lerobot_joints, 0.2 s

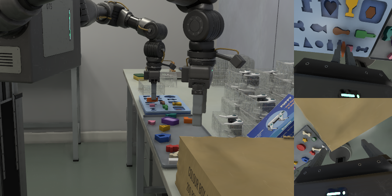R joints 109 22 -114 87 -75 19 154, 581 -206 204, 0 0 -100, 0 -100 0, 110. L joints 104 90 -122 112 -73 -6 -56, 312 572 64, 0 -1 -100, 23 -97 1, 15. Torso joints 693. Camera 656 -1138 452, -21 95 -22, 98 22 2
{"right_j1.pos": 108.9, "right_j2.pos": 21.8, "right_j3.pos": -113.7, "right_j4.pos": 86.5, "right_j5.pos": -74.6, "right_j6.pos": 18.5, "right_j7.pos": 153.6, "right_grip.pos": 100, "left_j1.pos": 104.1, "left_j2.pos": 90.2, "left_j3.pos": -121.8, "left_j4.pos": 111.9, "left_j5.pos": -73.1, "left_j6.pos": -6.3, "left_j7.pos": -55.9, "left_grip.pos": 13, "t1.pos": 693.3}

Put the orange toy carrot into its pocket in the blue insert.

{"right_j1.pos": 109.0, "right_j2.pos": 21.8, "right_j3.pos": -113.7, "right_j4.pos": 86.6, "right_j5.pos": -74.6, "right_j6.pos": 18.5, "right_j7.pos": 153.7, "right_grip.pos": 100, "left_j1.pos": 103.1, "left_j2.pos": 91.4, "left_j3.pos": -122.1, "left_j4.pos": 110.3, "left_j5.pos": -71.9, "left_j6.pos": -6.5, "left_j7.pos": -61.2, "left_grip.pos": 0, "t1.pos": 693.3}
